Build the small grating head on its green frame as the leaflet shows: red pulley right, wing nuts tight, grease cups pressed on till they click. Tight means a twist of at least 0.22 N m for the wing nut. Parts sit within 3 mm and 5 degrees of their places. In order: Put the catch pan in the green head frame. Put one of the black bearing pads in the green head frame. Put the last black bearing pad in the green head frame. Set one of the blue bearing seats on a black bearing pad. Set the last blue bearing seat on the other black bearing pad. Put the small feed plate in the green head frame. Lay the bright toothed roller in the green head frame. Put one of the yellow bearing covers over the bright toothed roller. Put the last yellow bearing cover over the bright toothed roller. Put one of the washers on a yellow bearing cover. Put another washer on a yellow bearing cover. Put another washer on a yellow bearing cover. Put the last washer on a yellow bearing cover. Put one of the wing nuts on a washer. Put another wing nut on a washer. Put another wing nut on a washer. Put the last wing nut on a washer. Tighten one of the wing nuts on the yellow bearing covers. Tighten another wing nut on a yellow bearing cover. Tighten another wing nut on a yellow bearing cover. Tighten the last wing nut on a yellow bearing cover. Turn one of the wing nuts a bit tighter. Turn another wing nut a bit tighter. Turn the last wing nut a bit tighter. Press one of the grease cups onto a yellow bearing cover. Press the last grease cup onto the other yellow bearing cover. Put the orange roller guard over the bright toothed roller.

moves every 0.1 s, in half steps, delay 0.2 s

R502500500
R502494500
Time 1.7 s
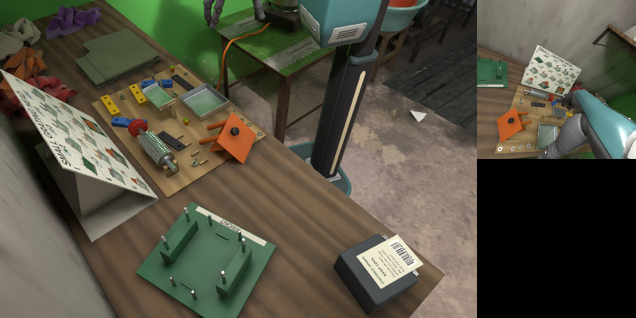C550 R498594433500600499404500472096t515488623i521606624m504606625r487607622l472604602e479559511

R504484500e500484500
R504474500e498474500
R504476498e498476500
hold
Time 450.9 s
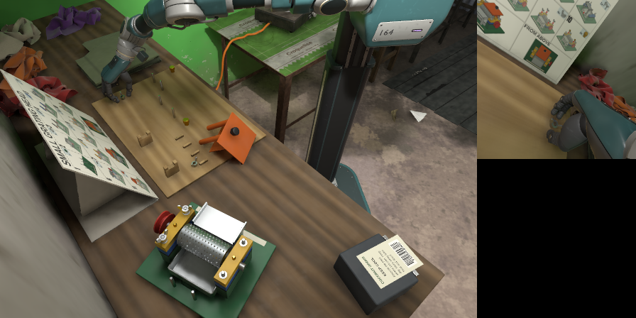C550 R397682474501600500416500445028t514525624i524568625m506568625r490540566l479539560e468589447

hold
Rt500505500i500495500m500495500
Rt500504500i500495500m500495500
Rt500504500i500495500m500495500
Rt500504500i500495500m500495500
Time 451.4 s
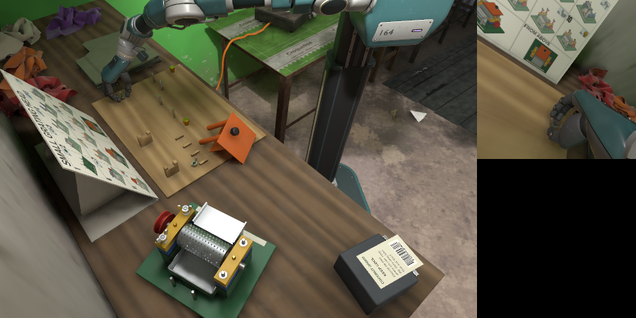C550 R397682474501600500416500445018t515530624i524563625m506563625r490540566l479539560e468589447

Rt500504500i500494500m500495500
Rt500499500i500495500m500499500
Ri500494500
R504500498i500494499
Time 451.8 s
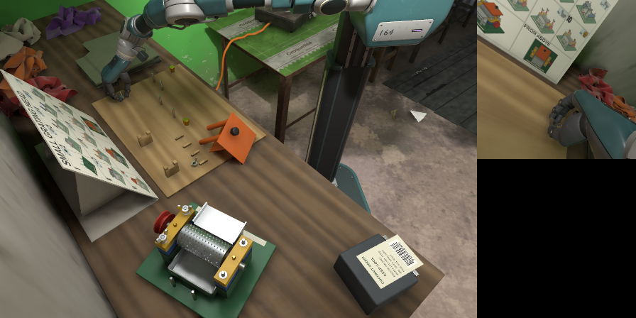C550 R397682474500600500416500445010t515533625i524557626m506559626r490540566l479539560e468589447

Rt500507498i499499499m500496498l500500499
Rt501512497i499498498m500494498r500500497l500500497
Rt501508498i499500499m500496499l501500497
Rt500505499r500500497
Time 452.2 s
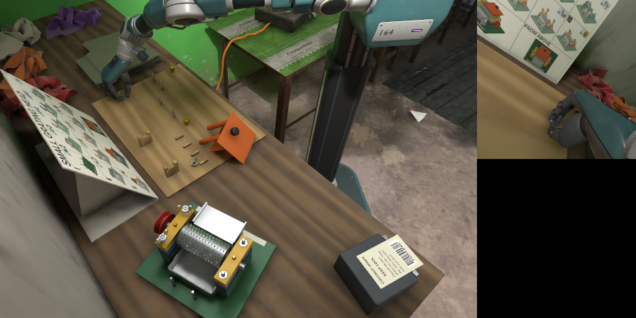C550 R397682474501600500416500445008t515533624i524553625m506558625r490540566l478539559e468589447

Rt500506499i499498500r500500497l501501498
Rt500507498i499497499m499495498r500500497l500500498
Rl500500498
R502486498i500497499r500501497l500500498
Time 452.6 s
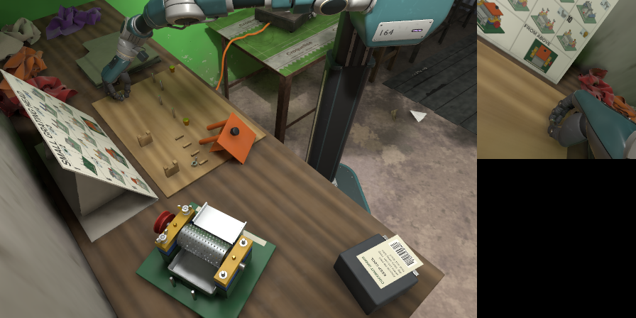C550 R397682474501600500416500445008t516534624i523554625m507558626r490540562l479540556e468589447

R504464498t499507498l500501498
R510434490
R521408473500502500500
R537402449500506502500r499501499l500501499
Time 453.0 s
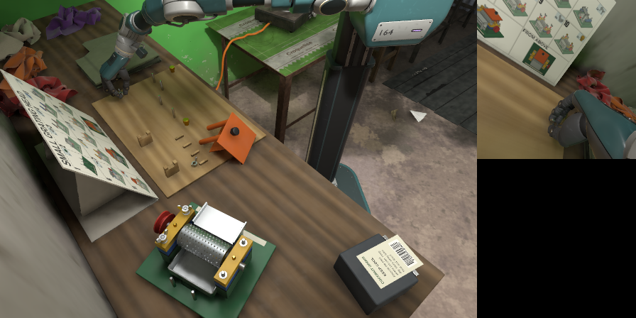C550 R397678474501600500416500445007t515534624i523553625m506558626r490541559l479540553e468587446

R556416423500506500500t500508498
R570436402500506500500t500510497m500494497r500501498l500501498
R575452394502506500500r500501498
R577464392502506498500
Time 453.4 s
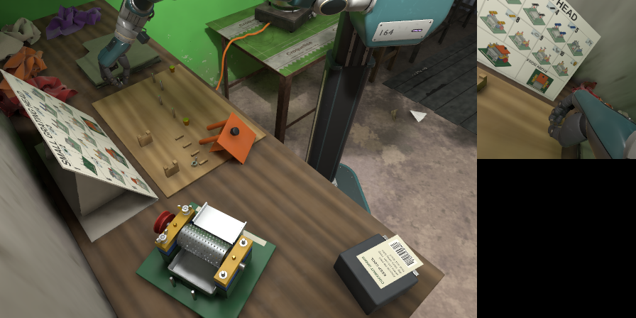C550 R406659461499600500414499449007t515534624i523553625m506558626r490542558l478541552e472565434

R577472390500506498500i499497498e557422449
R577476390500508500500e559432452
R579478390500508500500e563442446
R579482392500508498500e566456438
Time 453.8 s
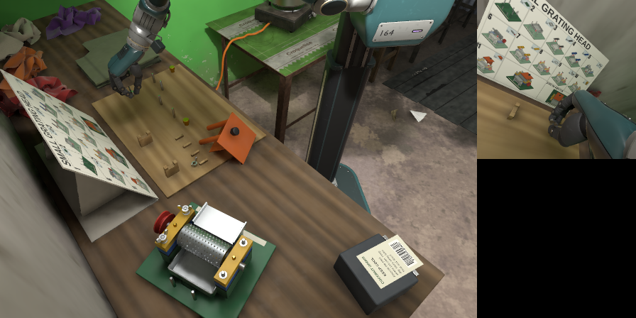C550 R422651438498600501412499453007t515534624i523553625m506558625r490543556l478542551e484544420

R579484390500508498500e570468434
R577486390502508500500e578476430
R577486392502508500500e586482428
R579488394500508500500e592490432
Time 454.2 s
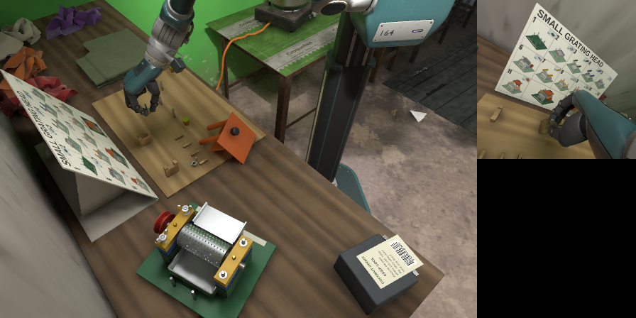C550 R438648414499600501409499459007t515534624i523553624m506558625r490543556l478542551e499533406

R579488392500508500500e598494437
R577490392500508500500e601498445
R577490392500508500500e601502455
R575492394500508500500t499510497i500498500m500493497e599504465
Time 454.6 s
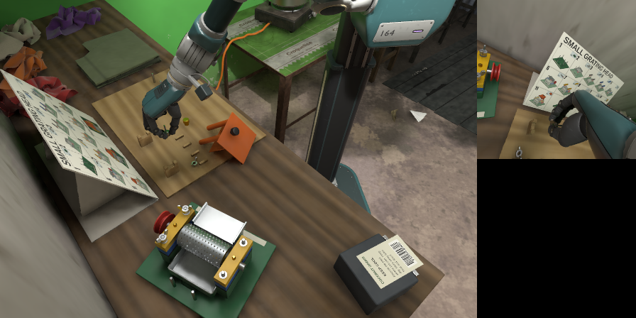C550 R455645390498600502406499465007t515534624i523553624m506558625r490543556l478542551e521531391

R575492394500508500500e593508474
R577494392500508500500e586510480
R577494390500506502500
R577496392500506500500
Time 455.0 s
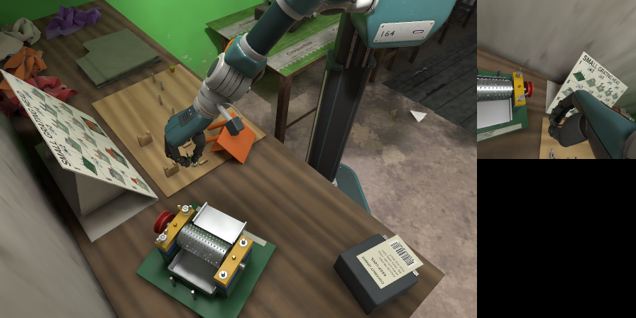C550 R471644367498600503404499471007t515534624i524553625m507558625r490543556l478542551e544532382

R577500392502506500500
R577504394500506500500e536524485
R575510394500506500500e535534479
R564522410500504500500e533548475
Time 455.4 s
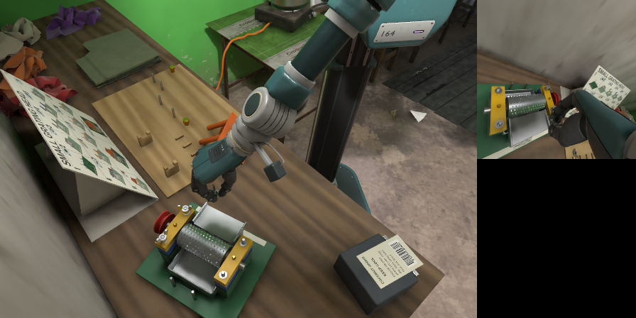C550 R488644343498600504403499476007t515534624i524553625m507558625r490543556l478542551e559535379

R545538441500502500500
R523536473
R508516492
R502502502
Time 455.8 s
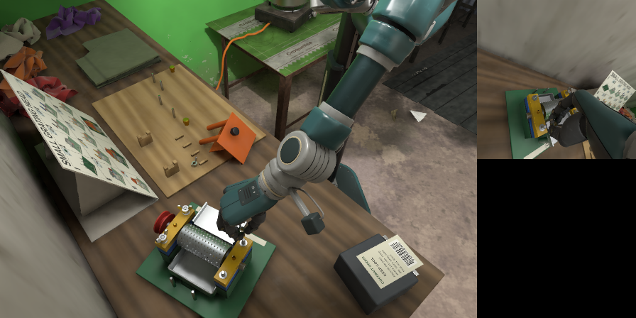C550 R500650326498600505402499478007t515534624i524553625m507558625r490543556l478542551e567544375

hold
hold
hold
hold
R500498504
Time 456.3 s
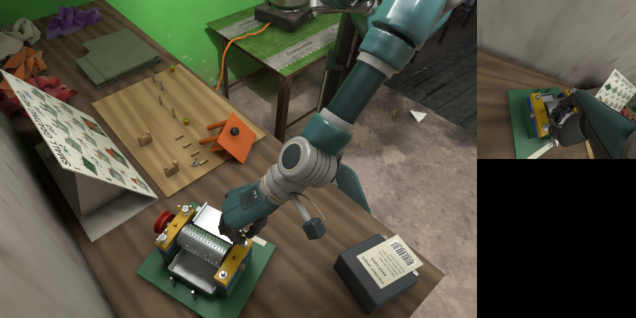C550 R500651326498600504402499478007t515534624i524553625m507558625r490543556l478542551e567546374

hold
R502498504500502500500
hold
hold
hold
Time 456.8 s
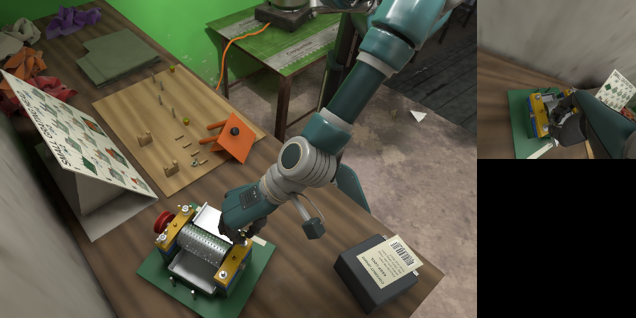C550 R500651326498600504402499479007t515534624i524553625m507558625r490543556l478542551e567546374

R502502502500500502500
R502508502
R502510502
R502510502
R502508502
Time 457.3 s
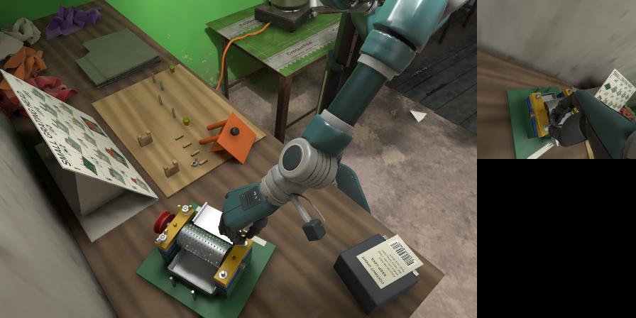C550 R500652326497600504402498479007t515534624i524553625m507558625r490543556l478542551e568547373

R502506502
R502504502
R502504502
R502504504
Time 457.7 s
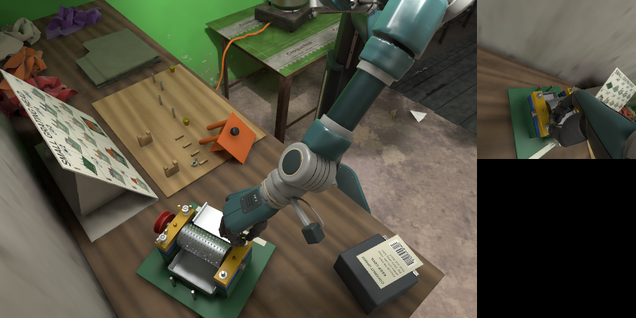C550 R500654326497600504402498479007t515534624i524553625m507558625r490543556l478542551e568549373

R502506504
R502506502
R502506502
R500504502
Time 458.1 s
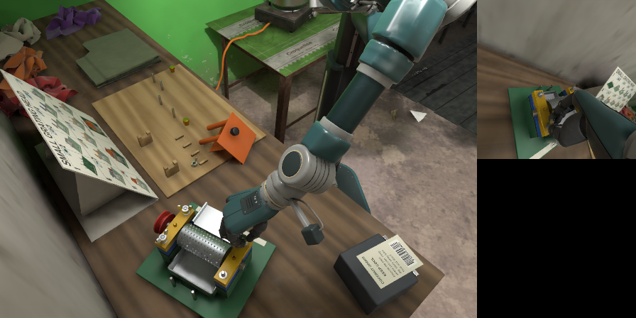C550 R500656326497600504402498479007t515534624i524553625m507558625r490543556l478542551e568550372

R500504502
R502504502
hold
R502502502
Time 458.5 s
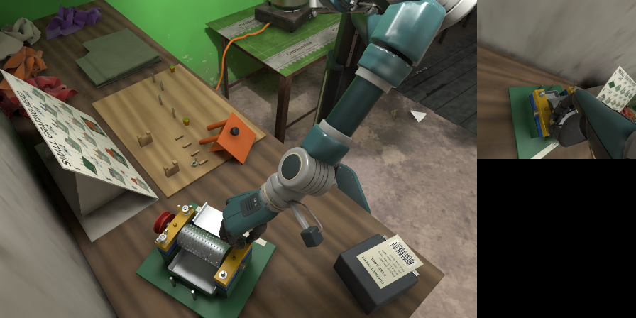C550 R500657326497600504402498479007t515534624i524553625m507558625r490543556l478542551e568551372

Rt501510497i500500499m499492496
hold
R502498502
hold
hold
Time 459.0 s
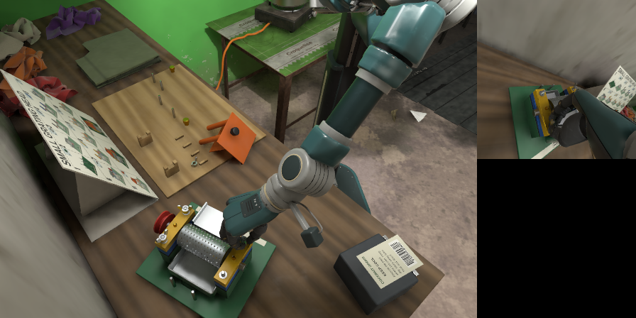C550 R500658326497600504402498479007t515534624i524553624m506558625r490543556l478542551e568551371

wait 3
R500500502498522500500
R498500502498548500500
R498500502500568500500e480530485
R498500502500580500500
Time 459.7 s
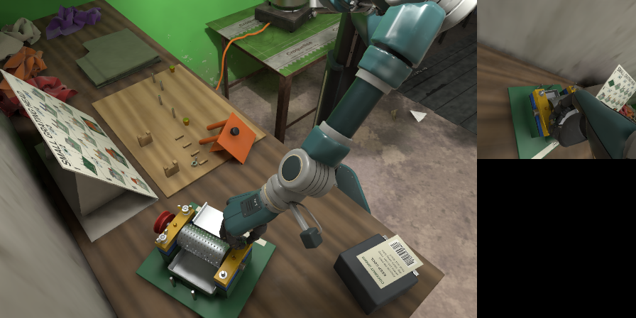C550 R500657326498600504401498485007t515534624i524553624m506558625r490543556l478542551e568552371

R498500502500582500500
R498500504500576500500i499497500
R500500504500562500500
R500498502500544500500e482542488
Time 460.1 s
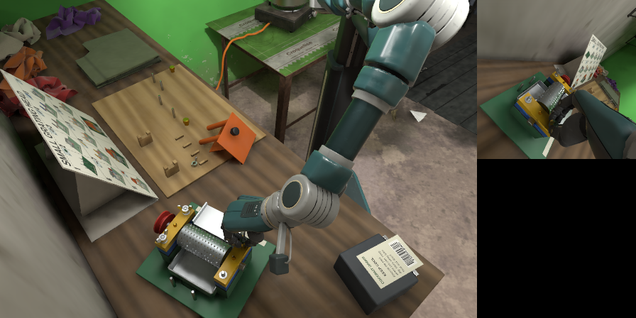C550 R500658326500600504408498539007t514534624i524553624m506558625r490543556l478542551e563559368

R502498502500524498500
hold
R502500502500502500500
hold
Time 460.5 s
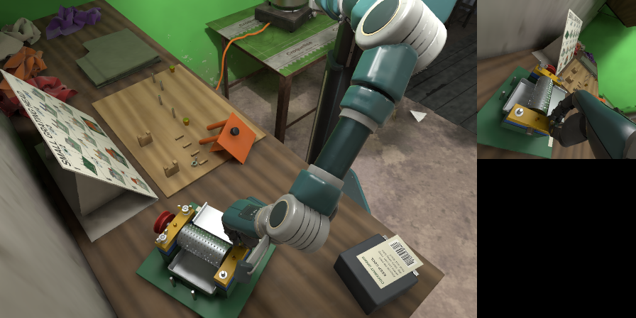C550 R499657326502600504426499567006t514534624i523552625m506558625r490543556l478542551e560566366

hold
Rt502508498i500499499m500493497
Rt501503499i500499500m500498499
Rt500499500i500501500m500501500
Rt500498500i500501500m500501500
Rt500498500i500502500m500501500
Rt500497500i500503500m500502500
Rt500495500i500509500m500506499r500499501l500499501
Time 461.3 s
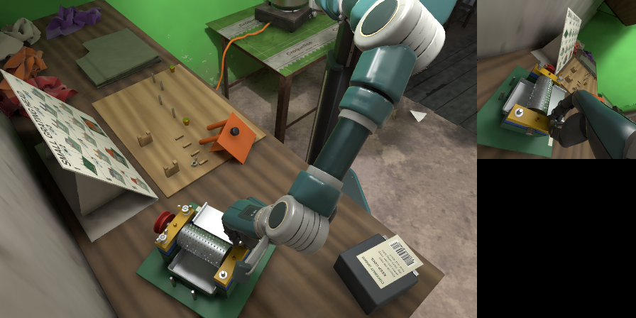C550 R499658326502600504427499568009t514533624i523553625m506560626r490543556l478542551e559566366

Rt501496500i500510500m500506499r500497503l500500503
Rt501498500i500509501m500503500r500498506l500499503
Rl501497504
R502496502r500500503l501498505
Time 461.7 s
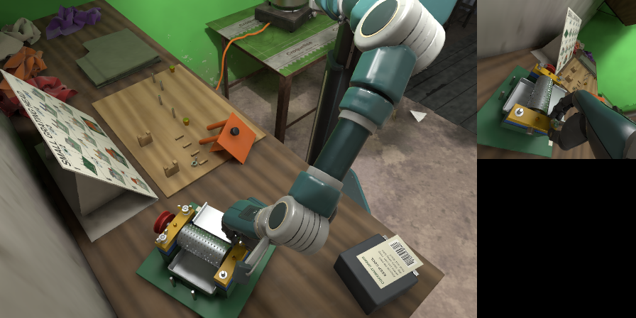C550 R499658326502600504427499568021t514528624i523562625m506566625r490540558l478541553e559566366

R502490502r500500502l500500503
R502482504r500500502l500501503
R502468504r500500502l500500502
R502460502r500500502
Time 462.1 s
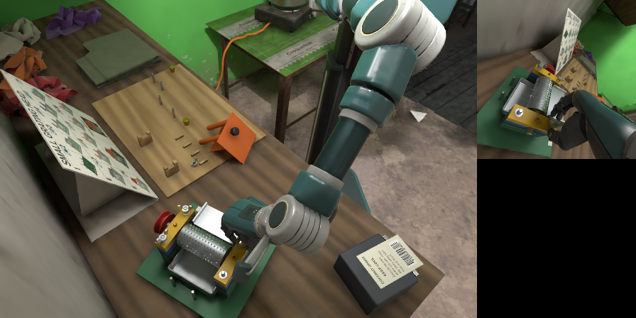C550 R499657326502600504427499568022t514528624i523565626m506566625r490540563l478540557e559566366

R502470502r500500502
hold
hold
hold
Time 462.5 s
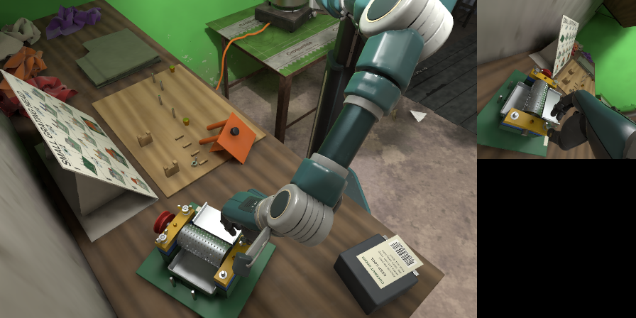C550 R499650327502600504427499568022t514528624i523565626m506566625r490540565l478539559e560562367

hold
hold
R502498504
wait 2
R491478528498498500500t501497500i500503500m500503500e488466508
R477460557e485434520
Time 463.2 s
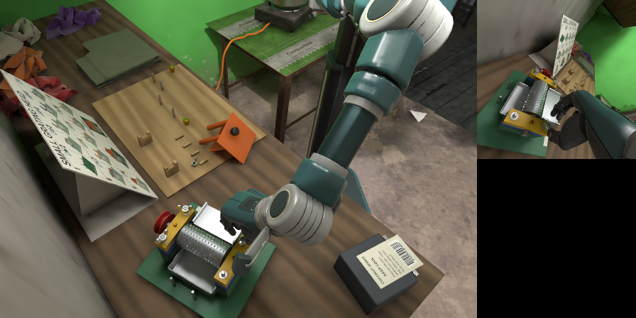C550 R499651327502600505427499568022t514528624i523565626m506566625r490540566l478539559e560561367

R462470591498496500500e487432524
R451498615498494502500t500499500e493452520
R445516625498494502500e492472512
R443522625498494502500
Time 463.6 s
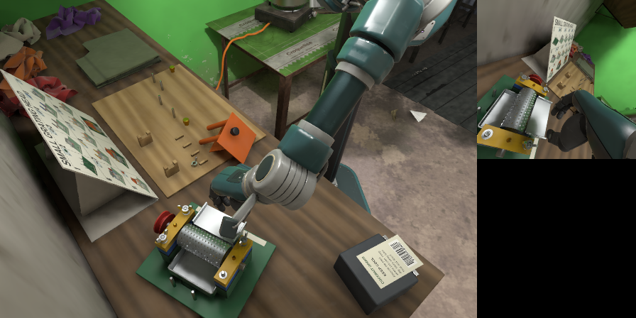C550 R493646341502600503425499566028t515525624i523568626m506568625r490540566l478539559e559550371

R445528625498494502500
R445532625498494502500
R445534625498494504500
R447540621498494504500
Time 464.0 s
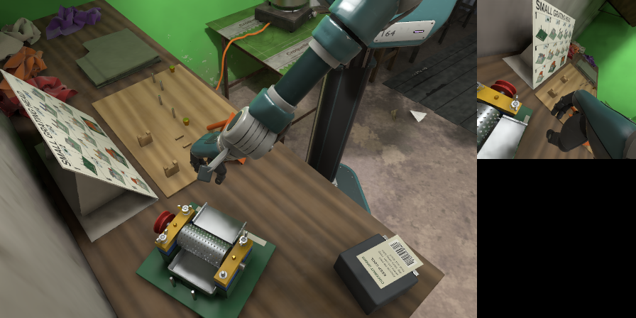C550 R480652367501600501422500563028t515525624i523568626m506568625r490540566l478539559e555544373

R449554615498494502500
R455568603498496502500
R470574569498498502500
R487568532
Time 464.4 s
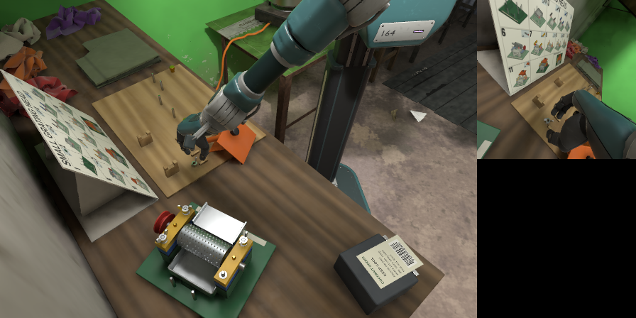C550 R468663392500600500419500559028t515525624i523568626m506568625r490540566l478539559e542548372

R498540510500498502500
R502512504
hold
hold
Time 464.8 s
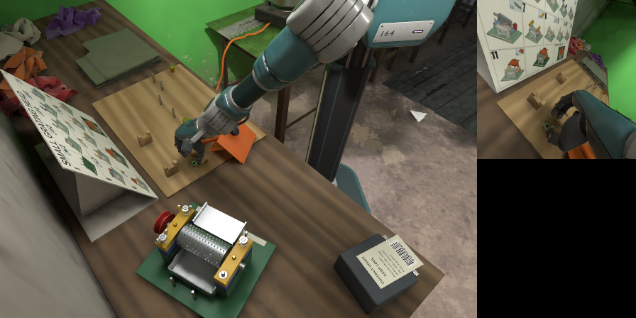C550 R465674399499600499418500558028t515525624i523568626m506568625r490540566l478539559e534561369

R500512502
R502526502500498498500
R502530502500496498500
R502524502
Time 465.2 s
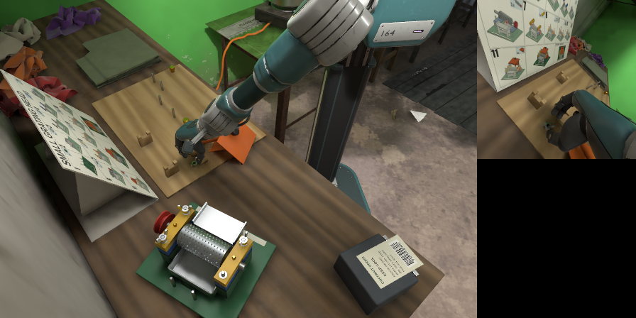C550 R465676399499600499418500558028t515525624i523568626m506568625r490540566l478539559e534562369

R502520502
R502516500
hold
hold
